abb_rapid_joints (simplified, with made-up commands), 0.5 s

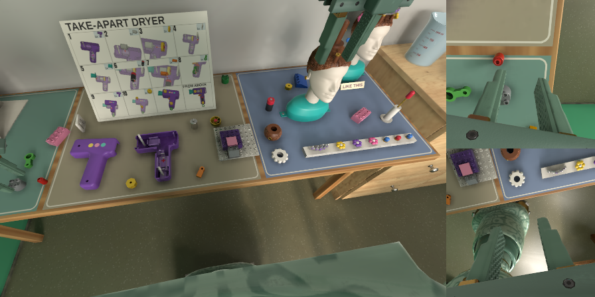R joints 133 52 -103 110 154 -119 97, 438 -243 351, 0 0 -100, 2 -100 0, 39. L joints 89 80 -97 100 111 -88 -56, 429 470 94, 0 0 -100, -98 22 0, 34. Torso joints 284. Base. Head -9 57. Camera 157 -10 545, 53 -8 -84, -15 -99 0
T_ROB_R: MoveAbsJ [133.4,51.7,-102.8,110.3,154.5,-118.8,96.6], v10, fine, tool0;
T_ROB_R: g_MoveTo 38.5;
T_ROB_L: MoveAbsJ [89.4,79.9,-96.7,100.4,111.0,-87.9,-55.7], v10, fine, tool0;
T_ROB_L: g_MoveTo 33.8;
Set_torso [283.7];
Set_base [0.0,0.0,0.0];
Set_head [-8.6,57.3];

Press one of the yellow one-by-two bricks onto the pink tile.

T_ROB_L: MoveAbsJ [85.6,84.1,-93.4,80.8,116.2,-86.4,-84.0], v300, fine, tool0;
Set_base [-0.1,-0.1,0.0];
